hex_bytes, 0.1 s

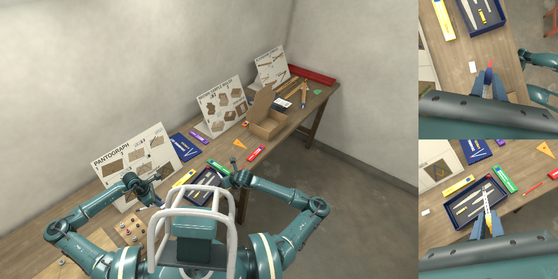R 79 971 789, -33 75 57, 86 -1 51, 14. L -233 998 679, 40 91 13, 34 -1 -94, 18. Base. Camera 1112, 0 67 75, 100 0 0

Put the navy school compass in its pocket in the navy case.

8457DA8547687F88B1EA67A1796733800800800E44800800800
